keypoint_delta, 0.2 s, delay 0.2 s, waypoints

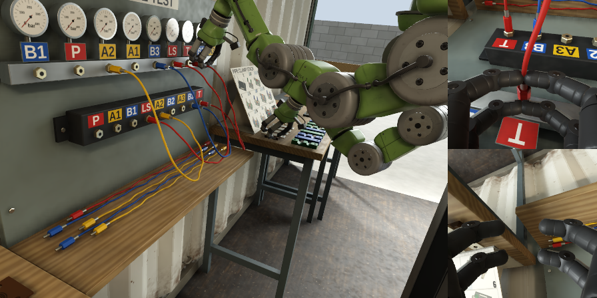R 218 343 1101, -33 87 36, -74 0 -67, 32, tips 18 -24 131, 18 24 131, -18 24 131, -18 -24 131. L -68 101 1005, -32 86 38, -47 21 -86, 0, tips 19 9 131, 18 -7 131, -18 -6 132, -18 5 132. Base. Camera 452, 4 36 93, 100 -10 0

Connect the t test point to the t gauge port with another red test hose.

R500500500496500497503500503t500500500i500500500m500500500r500500500 L492501503t500494496i500511493m500512493r500488493 B500500500
